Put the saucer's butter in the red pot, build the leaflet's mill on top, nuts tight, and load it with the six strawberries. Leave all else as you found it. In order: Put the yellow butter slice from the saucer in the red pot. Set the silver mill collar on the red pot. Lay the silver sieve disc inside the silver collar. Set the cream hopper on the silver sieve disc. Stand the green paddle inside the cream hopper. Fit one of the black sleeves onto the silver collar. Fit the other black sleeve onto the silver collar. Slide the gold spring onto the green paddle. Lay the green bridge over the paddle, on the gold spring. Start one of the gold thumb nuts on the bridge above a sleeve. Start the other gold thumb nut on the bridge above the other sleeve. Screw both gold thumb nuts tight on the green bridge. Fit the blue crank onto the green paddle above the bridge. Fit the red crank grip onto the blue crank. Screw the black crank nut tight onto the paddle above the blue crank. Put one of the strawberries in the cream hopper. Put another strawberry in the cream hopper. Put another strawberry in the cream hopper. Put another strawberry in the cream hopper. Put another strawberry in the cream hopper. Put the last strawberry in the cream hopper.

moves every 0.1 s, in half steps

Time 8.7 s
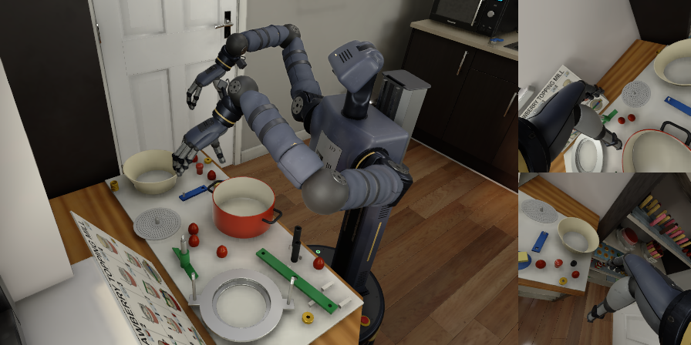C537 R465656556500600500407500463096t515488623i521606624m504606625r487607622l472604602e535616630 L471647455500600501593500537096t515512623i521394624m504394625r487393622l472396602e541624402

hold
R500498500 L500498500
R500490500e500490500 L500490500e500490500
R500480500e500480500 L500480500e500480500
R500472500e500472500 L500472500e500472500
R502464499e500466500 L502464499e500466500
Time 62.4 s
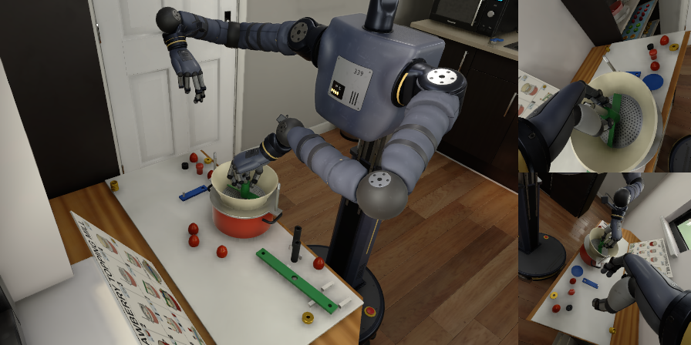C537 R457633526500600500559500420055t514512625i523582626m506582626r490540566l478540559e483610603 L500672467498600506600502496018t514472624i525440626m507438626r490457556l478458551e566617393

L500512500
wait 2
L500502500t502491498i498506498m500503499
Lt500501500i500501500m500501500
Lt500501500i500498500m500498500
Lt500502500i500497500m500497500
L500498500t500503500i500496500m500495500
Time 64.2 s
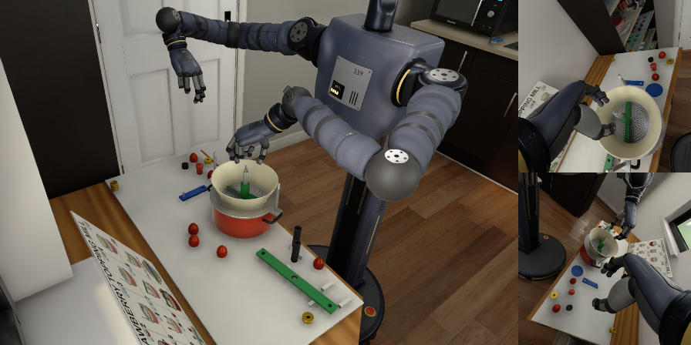C537 R457633526500600500559500420055t514512625i523582626m506582626r490540566l478540559e483610603 L502649465498600506599503490043t515482624i524424625m507424626r490460566l479461559e566603389

L551498445497520499500
L564510430499522498500
L570516424499526498500
L572522424497528499500e629488463
L569530425497528499500e626490476
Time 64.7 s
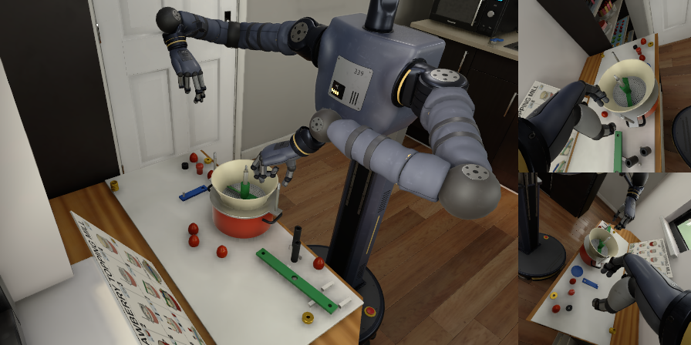C537 R457633526500600500559500420055t514512625i523582626m506582626r490540566l478540559e483610603 L520653446499600504595502468043t515482624i524424625m507424626r490460566l478461560e595600378

L566540429497530499500e617496489
L561552433497532499500e605500497
L554564441497534499500e580502502
L545576450497534499500
L532582465496530502500
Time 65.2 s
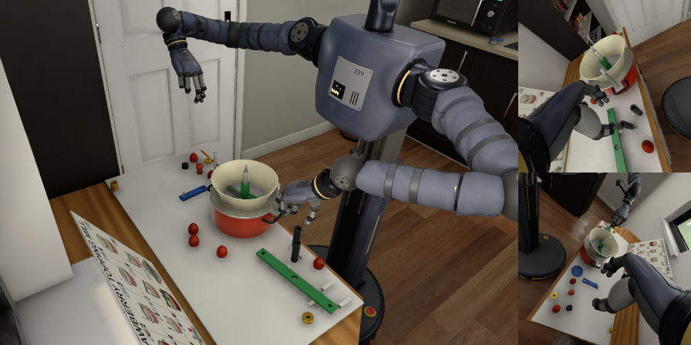C537 R457633526500600500559500420055t514512625i523582626m506582626r490540566l478540559e483610603 L535670430500600502581501441043t515482624i524424625m507424626r490460566l478461560e620601377

L518580478496526502500
L509562491497518499500
L503538496497510499500
L500516500
L500504500500502500500
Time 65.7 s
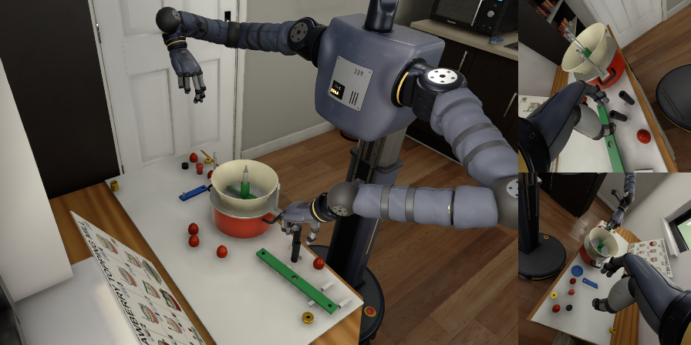C537 R457633526500600500559500420055t514512625i523582626m506582626r490540566l478540559e483610603 L537681428500600500574500432043t515482624i524424625m507424626r490460566l478461560e620605377

hold
hold
hold
L500504500t500495500i500504500m500506499
L499512503
L499524503t500495500i500504501m500506500
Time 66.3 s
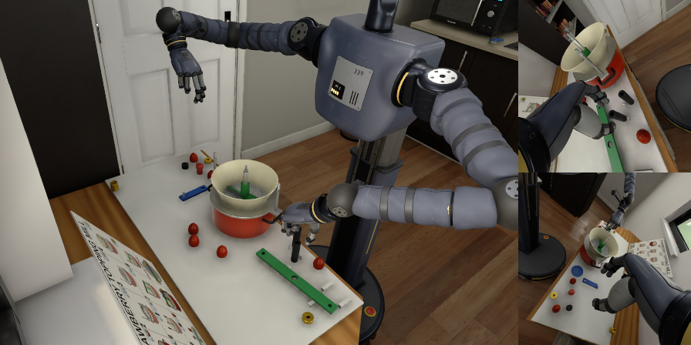C537 R457633526500600500559500420055t514512625i523582626m506582626r490540566l478540559e483610603 L536683428500600500573500432037t515479624i524427625m507428625r490460566l478461560e619606377

L501530502t500496500i500504500m500505500
L501526502t500496500i500505500m500505500
L500516500t500496500i500506500m500505500
L500508500t500496500m500505500
Lt500495500i500505500m500505500
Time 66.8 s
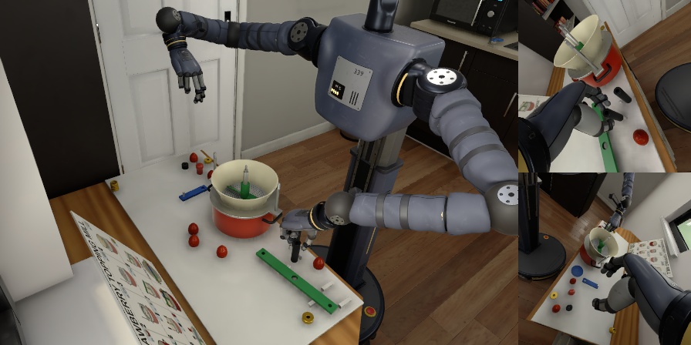C537 R457633526500600500559500420055t514512625i523582626m506582626r490540566l478540559e483610603 L536688428500600500573500432024t515473625i524434626m507435625r490460566l478461560e618609378

Lt500495500i500506500m500505500
Lt500495500i500506500m500505500
Lt500495500i500506500m500505500
Lt499500500i500506500m499500500
Li500506499
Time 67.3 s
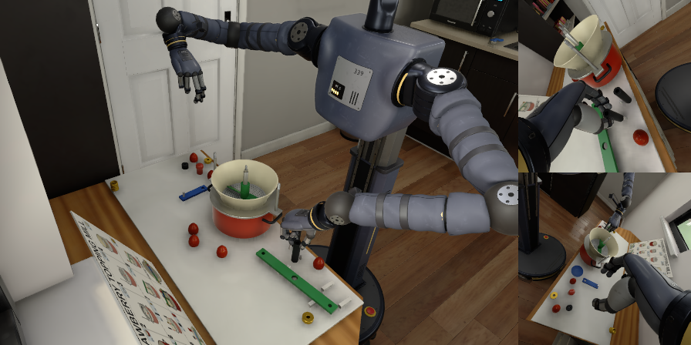C537 R457633526500600500559500420055t514512625i523582626m506582626r490540566l478540559e483610603 L536688428500600500573500432014t515470625i524441626m507440626r490460566l478461560e618609378

L500498500t500495499i500502499m500503499
L500490500t502488497i499502499m500506498r500500499l500500499
L500478500t502487497i499502499m500506498r500500497l501500497
L500466500500502500500t502490497
L500454500500506500500t501490497i499505498r500500497
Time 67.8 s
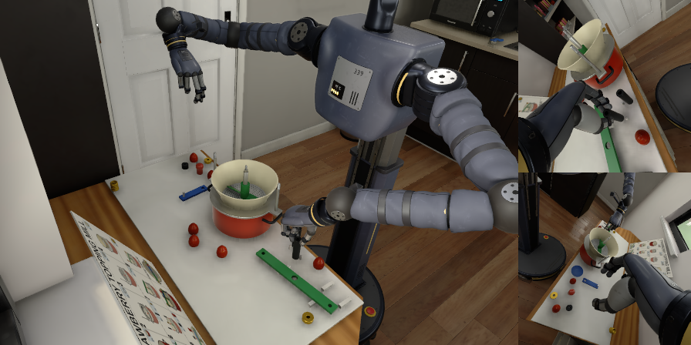C537 R457633526500600500559500420055t514512625i523582626m506582626r490540566l478540559e483610603 L536684428500600500573500432012t515468625i524442626m506441626r490460563l479461557e619607377

L497434504500514500500t501489497i499506498m500506498r500500497l501500498e500470496
L491416509500520500500l500500498e488462494
L482408518500524500500t501488497m500507497r500500497l500500498
L473406526500528500500t501487496i498507498r500500497l500500498
L462410536500530500500t501486496m499508497l500499498
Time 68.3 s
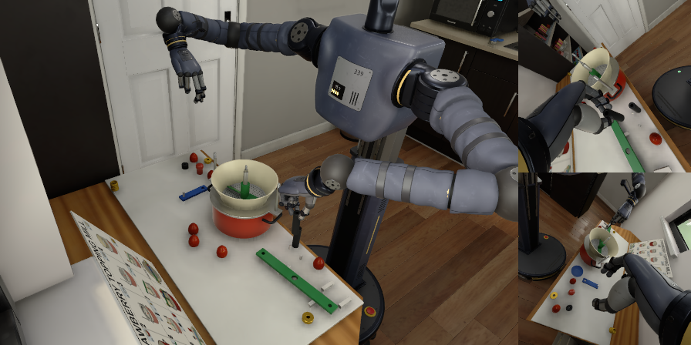C537 R457633526500600500559500420055t514512625i523582626m506582626r490540566l478540559e483610603 L533662432499600500559500419011t515468625i524442626m507441626r490460560l479461554e614599376

L454416544499530498500t501485495i498507497m499508496r500499498l500499498
L447426552501532497500l500499498
Re500498500 L440436555502532499500t502484495r499499498e396472514
L434446562500530500500r499499499l500499499
L432452566500528500500l500499499
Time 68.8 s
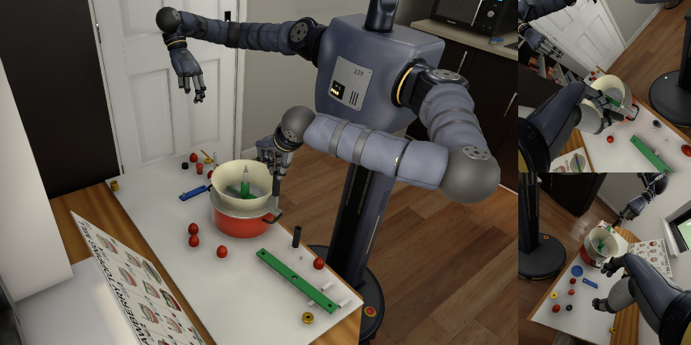C537 R457633526500600500559500420055t514512625i523582626m506582626r490540566l478540559e483610603 L518642446500600500533500405011t516467624i524442625m506442625r490459557l478459552e588592379

L431460568500528500500
L429464569501526502500r500498499e395488550
L427472570501526502500e398484560
L425476571500526500500
L425482571500524500500
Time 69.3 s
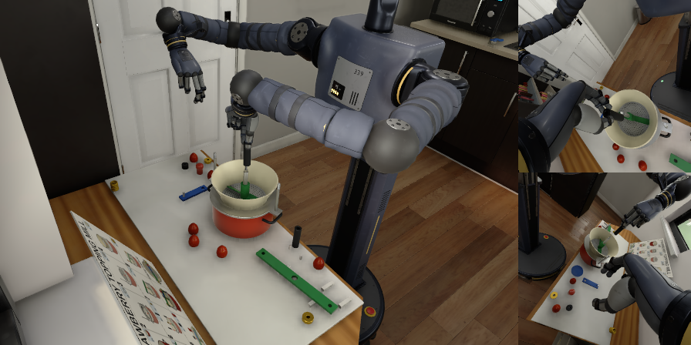C537 R457633526500600500559500420055t514512625i523582626m506582626r490540566l478540559e483610603 L498633465501600500507500400011t516467624i524442625m506442625r490457556l478458551e559589394

L425484571501524502500
L427490570501524502500e420498592
L431496568498522501500e427494599
L444510555498520501500e441502590
L459524539501518502500
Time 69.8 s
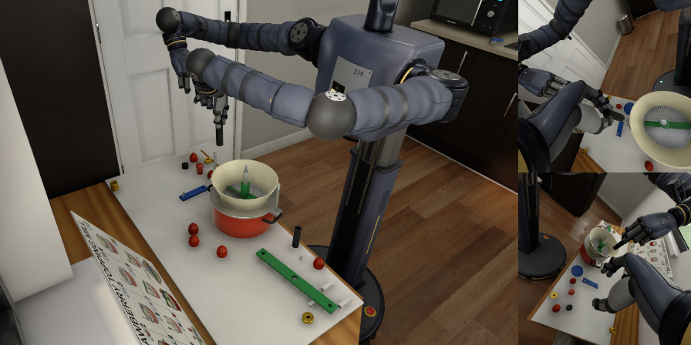C537 R457633526500600500559500420055t514512625i523582626m506582626r490540566l478540559e483610603 L479632483501600500486500401010t516467624i524442625m506442625r490457556l478458551e538589418

L478530519501514502500
L492526506500508500500
L499514498500504500500
hold
L500500500499500503500
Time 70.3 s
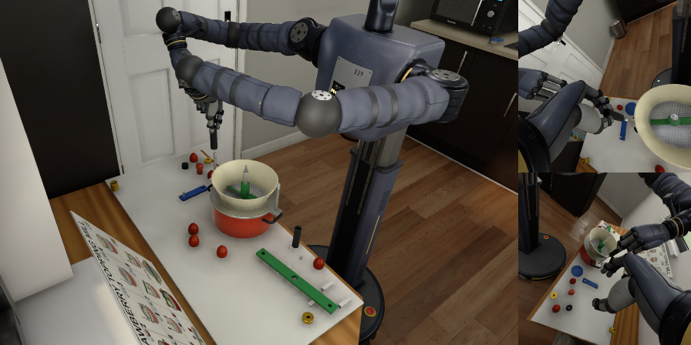C537 R457633526500600500559500420055t514512625i523582626m506582626r490540566l478540559e483610603 L476637486501600500478501402010t516467624i524442625m506442625r490457556l478458551e535592425

hold
L500500500t501485496
hold
hold
L504504498
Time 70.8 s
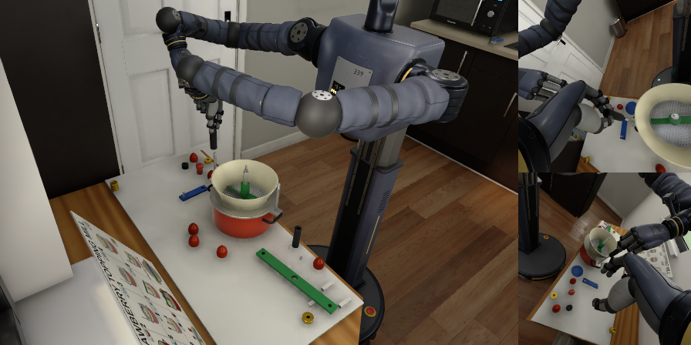C537 R457633526500600500559500420055t514512625i523582626m506582626r490540566l478540559e483610603 L476637486500600500478500402011t516468625i524442625m506442625r490457556l478458551e535592424

L506506495501500502500
L507508492
L506506493503500501500
L505506496
L502506499
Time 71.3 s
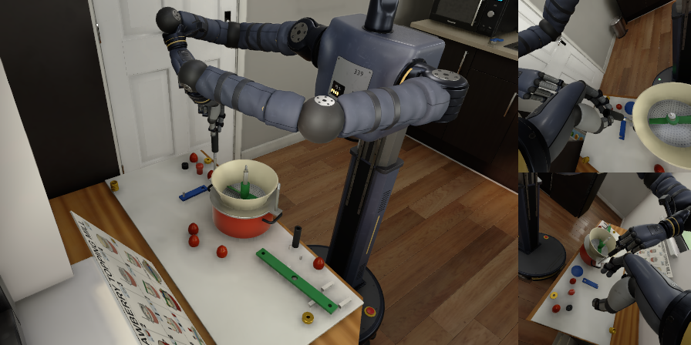C537 R457633526500600500559500420055t514512625i523582626m506582626r490540566l478540559e483610603 L477639484499600501478501402011t516468625i524442625m506442625r490457556l478458551e536594422

L500506500
L500506500
L500506500
L500510500
L500518500
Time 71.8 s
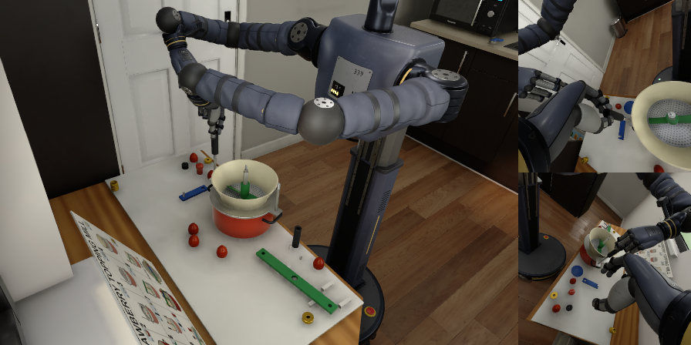C537 R457633526500600500559500420055t514512625i523582626m506582626r490540566l478540559e483610603 L477641484499600501478501402011t516468625i524442625m506442625r490457556l478458551e536595422

L500526500
L500544500
L502562499e501530502
L502574499e500532504
L500570500
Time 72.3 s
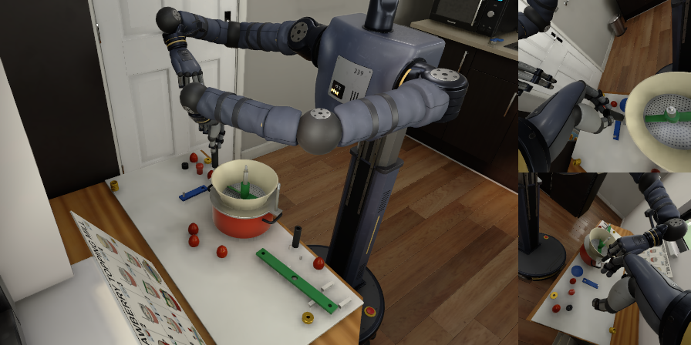C537 R457633526500600500559500420055t514512625i523582626m506582626r490540566l478540559e483610603 L477655484499600501478501402011t516468625i524442625m506442625r490457556l478458551e536602422

L501552502
L501532502
L500520500
L500516500t500484495
hold
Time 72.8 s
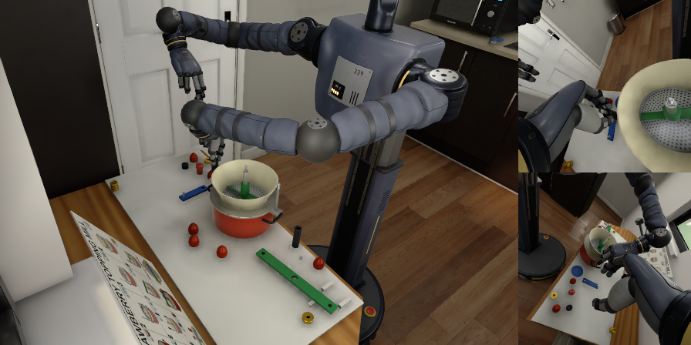C537 R457633526500600500559500420055t514512625i523582626m506582626r490540566l478540559e483610603 L477664484499600501478501402011t515468625i524442625m506442625r490457556l478458551e537607424

L502502499
hold
L500502500
R499502498t501503500i500496500m501496500 Lt501488497i499505499m500506498
R494506496500504500500i500498499m500498499r500500499 L500504500t500496499i500502499m500502499
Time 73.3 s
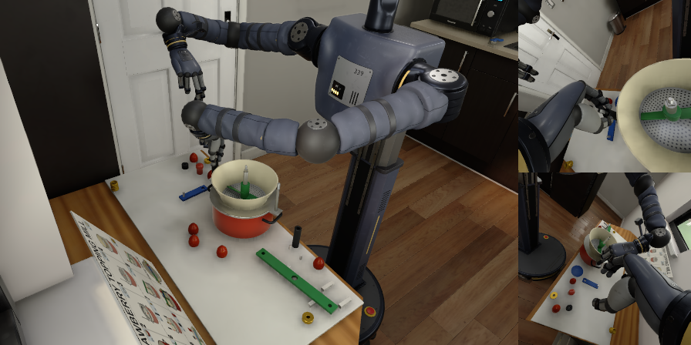C537 R457633526500600500559500419052t515513625i523580626m506580626r490540566l478540559e483610603 L477664485499600501478501402011t515468625i524442625m506441625r490457556l478458551e537607424

R483514493500512500500t501509499i500495499m500495499r500500498l501500498 Lt500501500i500499500m500499500
R471528485500522500500t500501500i500499500m500499500r500500499l501500500 Lt500502500i500498500m500498500
R459540480500530500500t500507499i500496500m500495500r500500499l500500499 L499502498t500503500i500497500m500497500
R453544476500534500500t500498500i500501500m500500501r500500501l500500501 L499498498t500504500i500496500m500496500
R452546474500536500500i500501500m500501500 L500494500t500510500i500487500m500487500r500502504l500502504
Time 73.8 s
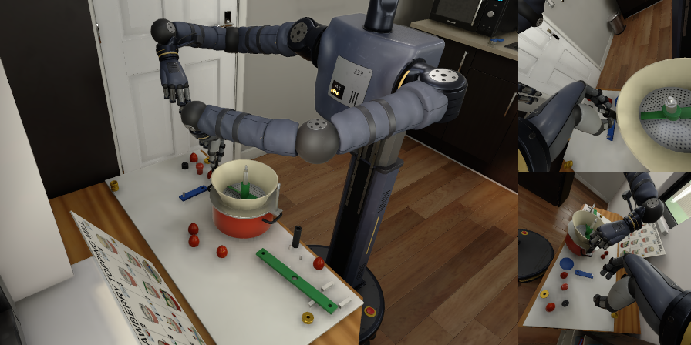C537 R447643521500600501538500407043t515518624i523577625m506576626r490540565l479539559e482614601 L477664484499600501478501402020t515472625i524438625m506437625r490457556l478458551e537608424

R452546474498536501500m500502500 L500482500t500512499i500485500m500486500r500501503l500501503
R453546476498536501500 L502470499t500509499r500502507l501502506
R453544476501536502500 L502456499
R453546476501536502500 L502446499t500501500r500500504l500500503e500464491
R452546474500536500500 L512452492r500500502l500500502
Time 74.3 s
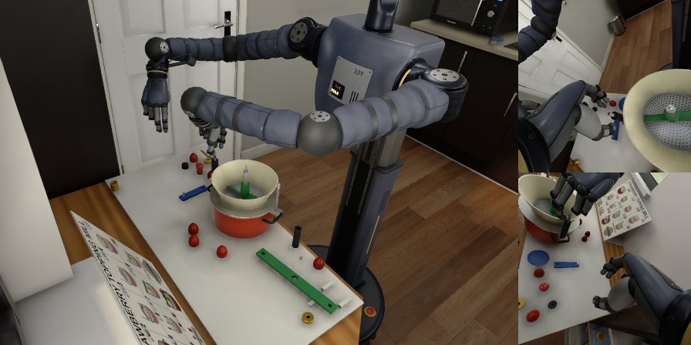C537 R434655514501600500504500400047t515516624i523578625m506578625r490540566l479539559e481620596 L477654484498600501478501402043t515482624i524424625m506424625r490459564l478460557e537602422

R452546474500534500500 L524468482500502500500r500500502l500500502
R452544474499536503500 L547484464500504500500
R452544474499536503500 L569496449500506500500r500500502
R454546473501536502500 L583502441499508498500e556500422
R454544473501536502500 L587506436499508498500e561498424
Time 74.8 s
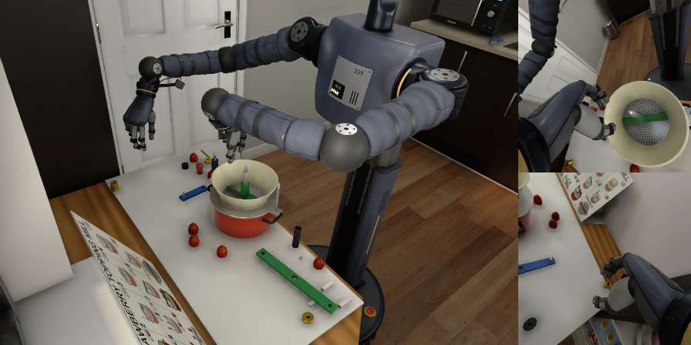C537 R421668507501600500471500404047t515516624i523578625m506578625r490540566l479539559e479628588 L494651472498600500473500404043t515482624i524424625m506424625r490459566l478461559e546600407

R453546476501536502500 L589508435499506498500e570498424
R451546477499536503500 L587512436501506497500e574506432
R450544475499536503500 L587514436501508497500e575506440
R452544474501536502500 L587518436499508498500
R452546474500536500500 L587522436499508498500
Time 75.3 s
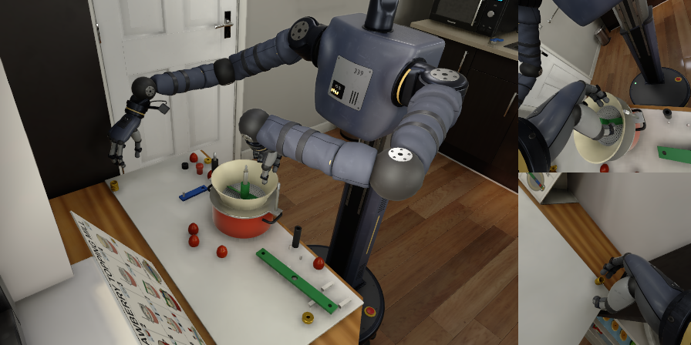C537 R407681500501600500441500419047t515516624i523578625m506578625r490540566l479539559e477634577 L518655455498600500467500406043t515482624i524424625m506424625r490459566l478461559e567601388

R453546476500536500500 L586526439501506497500
R453544476501534502500 L583534441499506498500e584506462
R456540477501532502500 L575542444499506498500
R467530482501526502500 L561552456499506498500
R480520490501516502500 L545562470
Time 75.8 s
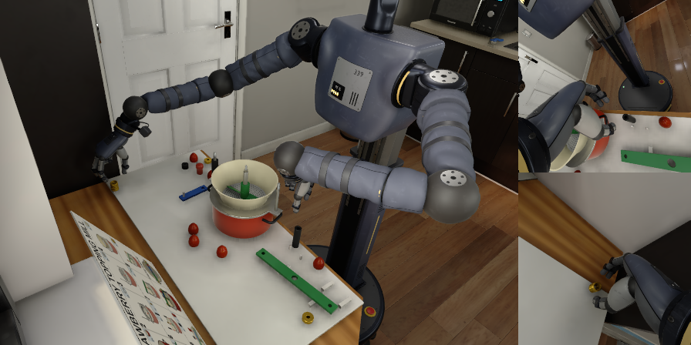C537 R397691495501600500421501439047t515516624i523578625m506578625r490540566l479539559e476639562 L537667441499600500462500407043t515482624i524424625m506424625r490459566l478461559e589605379

R489510496499508503500 L523570487499502498500
L504570500
R500500500500500500500 L494554507e486522509
L493536508e487512506
L495518504
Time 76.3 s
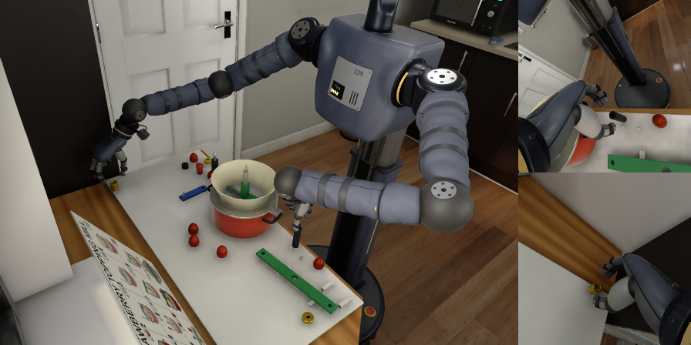C537 R396692494500600500420500440047t515516624i523578625m506578625r490540566l479539559e476639561 L538681441500600500462500408043t515482624i524424625m506424625r490459566l478461559e590612381

hold
hold
hold
hold
L501506502t500496500i500504500m500504500
L501512502t500495500i500505500m500505500
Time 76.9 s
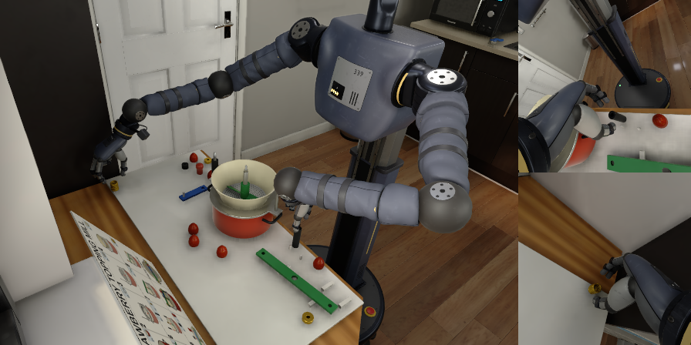C537 R396692494500600500420500440047t515516624i523578625m506578625r490540566l479539559e476639561 L538682441500600500462500408040t515481624i524426625m506426625r490459566l478461559e589613381

L499522503t500495500m500505500
L498530501t500496500i500505500m500505500
L500526500t500496500i500505500m500505500
L500518500t500496500m500505500
L500508500t500496500i500505500m500505500
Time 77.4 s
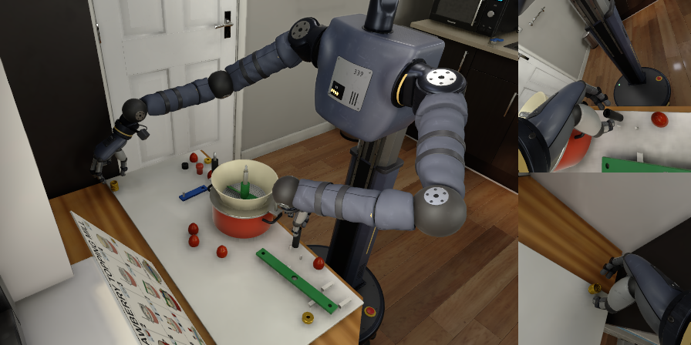C537 R396692494500600500420500440047t515516624i523578625m506578625r490540566l479539559e476639561 L538688442500600500462500408026t515474624i524433625m506434625r490459566l478461559e589616382

Lt500496500i500505500m500505500
Lt500496500i500505500m500505500
Lt500495500i499505500m500505500
Lt500495500i499505500m500505500
Lt500495500i500505500m500505500
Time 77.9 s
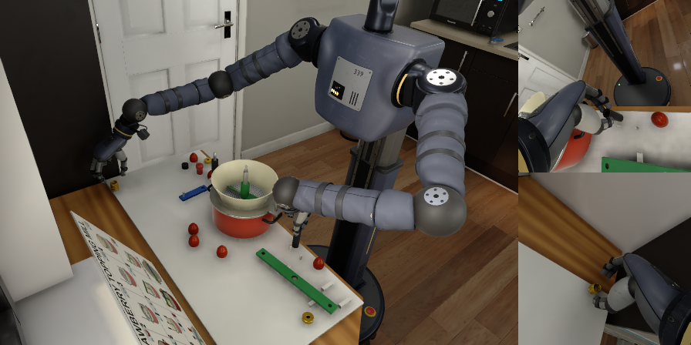C537 R396692494500600500420500440047t515516624i523578625m506578625r490540566l479539559e476639561 L538688442500600500462500408014t515470625i524440626m506440626r490459566l478461559e589616382

Lt500501500i500505500m500500499
L500498500t500494498i500502499m500503498r500500499
L500490500t501487496i499503498m500505497r500500497l501500498
L500476500
L500462500r500500497l501499497
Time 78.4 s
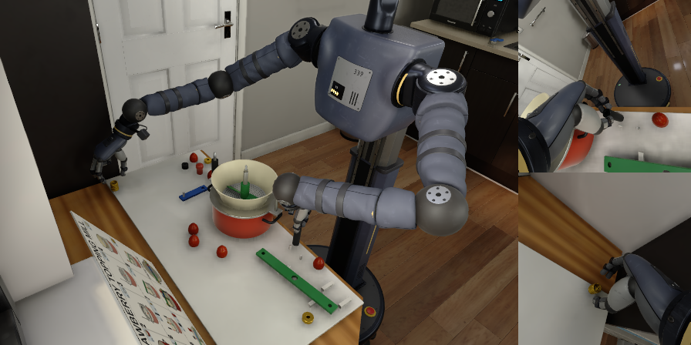C537 R396692494500600500420500440047t515516624i523578625m506578625r490540566l479539559e476639561 L538685442500600500462500408012t515468624i524441625m506440625r490459564l479461558e589615382

L501450502500502500500t501490497i499504499m500506498r500500497e501472493
L500430500r500500497l501500498e500460491
L498408501500504500500r500500497l500500498
L496396502
L497392504500504500500t501489497i499505498r500500497l500500498
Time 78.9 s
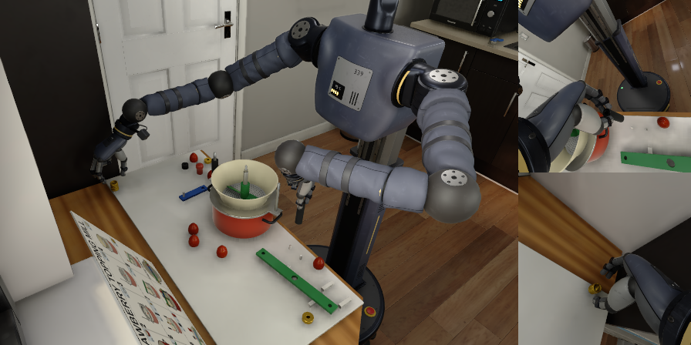C537 R396692494500600500420500440047t515516624i523578625m506578625r490540566l479539559e476639561 L538662442499600500459500409012t515468624i524441625m506440626r490459560l479460554e589605379

L495392504501504497500t501488497m499507497l500499498e488450499
L492392506501504497500t501487496i499506498m499508497r500499497l500499498e481448502
L488392508500504500500t501486496l500499498e479448503
L485394511500506500500e477450507
L482394513r499499499l500499499e470448512
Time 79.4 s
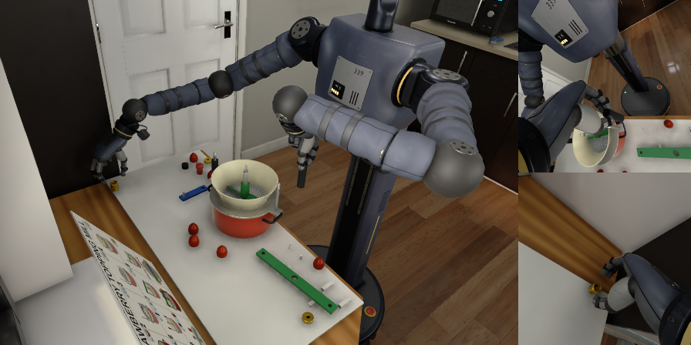C537 R396692494500600500420500440047t515516624i523578625m506578625r490540566l479539559e476639561 L535632444500600500455500411011t515468624i524442625m506441626r490459557l478459551e585591380

L476396516500504500500m500508496e466446516
L472400520500504500500
L467408524499504498500
L467434524499504498500
L470464521500504500500
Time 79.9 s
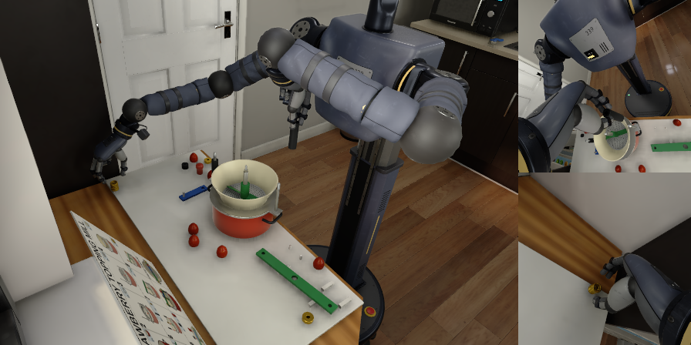C537 R396692494500600500420500440047t515516624i523578625m506578625r490540566l479539559e476639561 L527609450500600500452500412011t515468624i524442625m506441625r490458556l478458551e574579386

R500500500 L475500517500504500500
L480534514500504500500e477510511
L485570511500506500500e486530502
L490592507501506502500e490544498
L494598505501504502500e493546499
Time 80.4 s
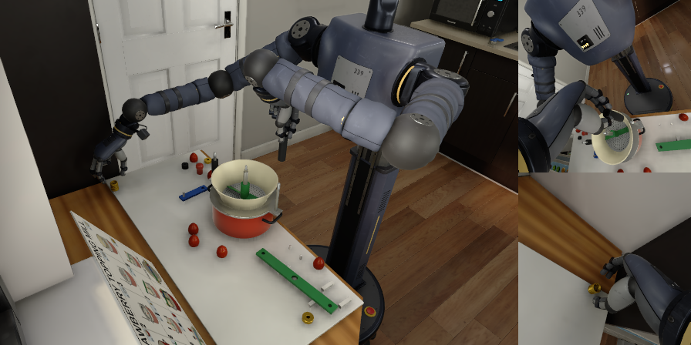C537 R396692494500600500420500440047t515516624i523578625m506578625r490540566l479539559e476639561 L522624453500600500448500415011t515468624i524442625m506441625r490458556l478458551e568584388

L496590502500504500500e494544501
Re498496501 L500566500500504500500e497534499
L501538502
L501518502
hold
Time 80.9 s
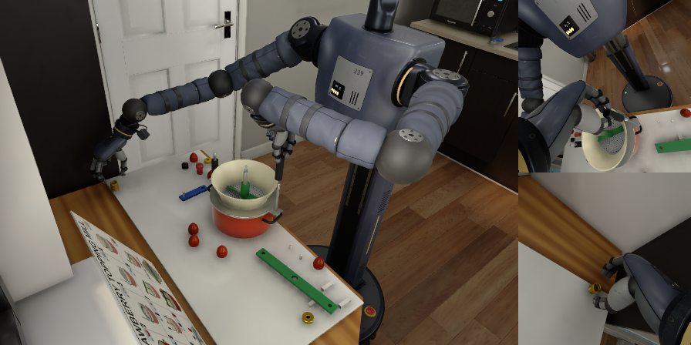C537 R396692494500600500420500440047t515516624i523578625m506578625r490540566l479539559e475639561 L522637453500600500446500416011t515468624i524442625m506441625r490458556l478458551e567591388

hold
hold
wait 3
L503502496503500501500
L505504491
L504506489504500500500
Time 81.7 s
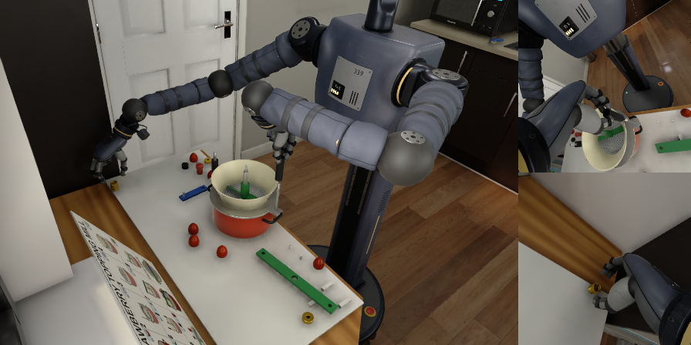C537 R396692494500600500420500440047t515516624i523578625m506578625r490540566l479539559e475639561 L522638453500600501446501416011t515468624i524442625m506441625r490458556l478458551e568592387

L505506491504500500500
L502506495
L502506499
L500506500
L500506500
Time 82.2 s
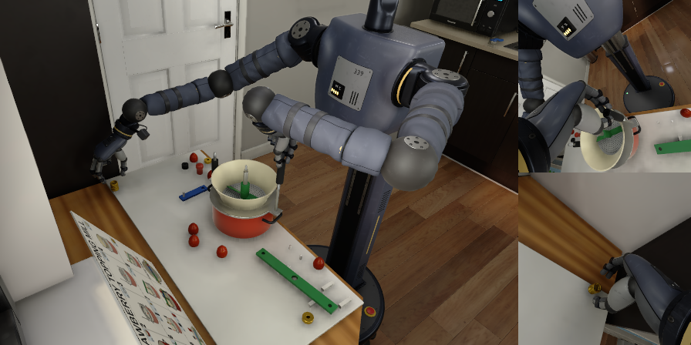C537 R396692494500600500420500440047t515516624i523578625m506578625r490540566l479539559e475639561 L523639451500600503446503416011t515468624i524442625m506441625r490458556l478458551e570594386

L500508500
L500510500
L500516500
L500526500
L501546502
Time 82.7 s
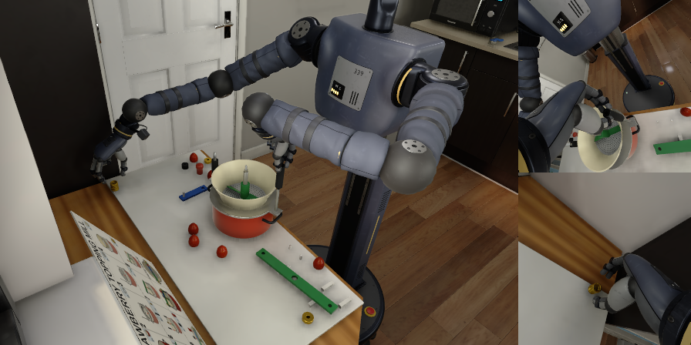C537 R396692494500600500420500440047t515516624i523578625m506578625r490540566l479539559e475639561 L522644451500600503446502416011t515468624i524442625m506441625r490458556l478458551e570596386

L501564502e499530503
L502572499e503530501
L502568499e503528501
L500552500
L500532500
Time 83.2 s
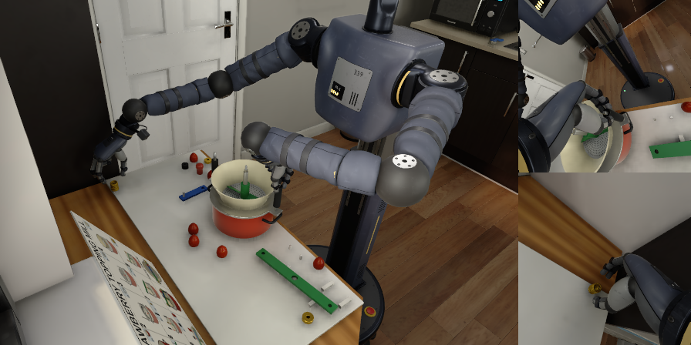C537 R396692494500600500420500440047t515516624i523578625m506578625r490540566l479539559e475639561 L523661451500600503446503416011t515468624i524442625m506441625r490458556l478458551e570604387

L500520500
L500516500
hold
hold
hold
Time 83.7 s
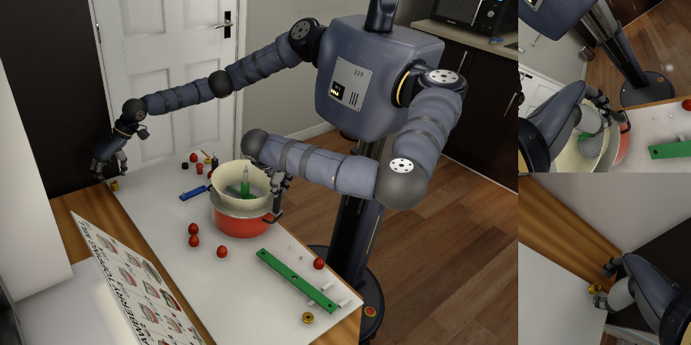C537 R396692494500600500420500440047t515516624i523578625m506578625r490540566l479539559e475639561 L522664451500600503446502416011t515468624i524442625m506441625r490458556l478458551e570606388

R500506500t500505500i500496500m500496500 L500502500t501489497i499505498m500506498r500499500
R498514501i500495500m500495500 Lt500496499i500502499m500502499
R498524501t500505500m500495500 Lt500501500i500499500m500499500r500501500
R499530503t500504500i500495500m500495500 L500500500t500502500i500498500m500498500r500501500
R499528503t500504500i500495500m500495500 L500498500t500503500i500496500m500497500
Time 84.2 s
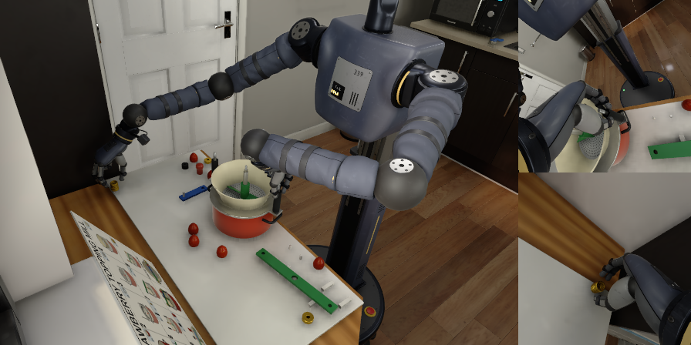C537 R395697495500600500420500440034t516522624i523572625m506571625r490540566l479539559e476640559 L522664451500600503446502416015t515470624i524440625m506439625r490458556l478458551e570606388

R500520500t499504500i500495500m500495500 L500494500t500504500i500495500m500496500
Rt499504500i500495500m500495500 L502486499t500511500i500487501m500487500r500500503l501502502
R500502500t500504500i500495500m500495500 L502474499t500517500i500482501m500482500r500501504l500501503
Rt500505500i500495500m500495500 L501458502t500513500i500485500r500501508l501502505
Rt500505500i500495500m500495500 L500446500r500501506l500501503
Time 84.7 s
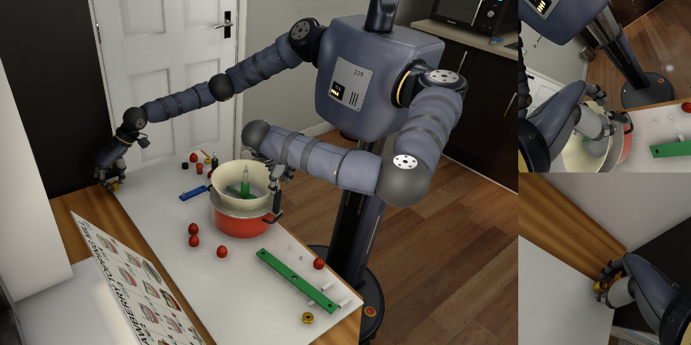C537 R395699495500600500420500440021t515528625i523564625m506563625r490540566l479539559e476641559 L523657451500600503446502416050t515486625i524421626m506420626r490460562l478460555e570604387

Rt500505500i500495500m500495500 L501454493500502500500l501502503e503474496
Rt500500499i500497500m500495500 L506474484500504500500r500500502l501501503e506480495
Rt500502499i500499499m500499499 L510498466500504500500e519492489
R503498501t501508498i500497499m500498499r500500499 L517518448500506500500r500500501l500500502
R502488499t501513497i499496499m500497498r500500497l500500497 L520534431499508498500
